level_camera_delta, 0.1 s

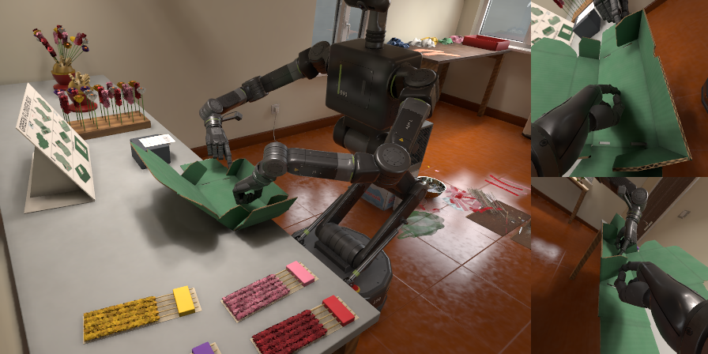R -116 646 1200, 10 93 -34, 26 -36 -90, 0, tips 33 78 95, 28 109 122, 5 41 64, -10 38 59, -22 38 54. L -5 661 953, 9 99 -6, 81 -11 -58, 0, tips 33 -78 95, 29 -110 121, 6 -40 64, -9 -38 59, -21 -37 55. Base. Camera 1439, 3 50 87, 100 -6 0

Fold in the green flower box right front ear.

R517502480512488505500t500500500i500502499m500500500r500500500l500500500 L504512499497500495500t500499500i499508503m500500500r500500500l500500500 B500500500
